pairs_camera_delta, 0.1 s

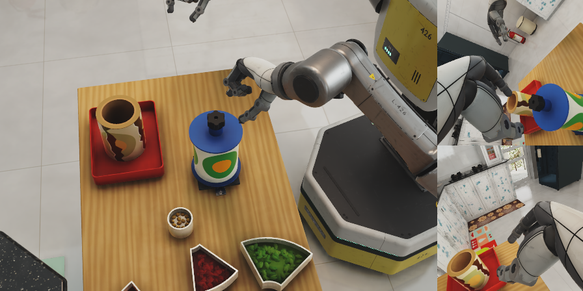R -84 -314 1268, -39 91 11, -86 -40 31, 27, tips 14 21 134, 16 81 136, 7 47 80, -11 43 71. L 39 -83 1077, -47 56 68, 38 82 -42, 32, tips 13 -17 134, 16 -84 136, 7 -47 80, -11 -44 71. Base. Camera 1805, 0 -60 -80

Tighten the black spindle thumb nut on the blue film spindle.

R: position x=+0 y=+0 z=+0 rotation rx=+0.0 ry=+0.1 rz=+0.1 grip=-1 thumb thumb_x=+0 thumb_y=-1 thumb_z=+0 index index_x=+0 index_y=+0 index_z=+0 middle middle_x=+0 middle_y=+0 middle_z=+0 ring ring_x=+0 ring_y=+1 ring_z=+0 | L: position x=+10 y=+1 z=-13 rotation rx=-0.5 ry=-5.2 rz=+3.9 grip=+1 thumb thumb_x=+0 thumb_y=+1 thumb_z=+0 middle middle_x=+0 middle_y=+0 middle_z=+0 ring ring_x=+0 ring_y=+0 ring_z=+0 | base forward=+0 left=+0 turn_left=+0.0
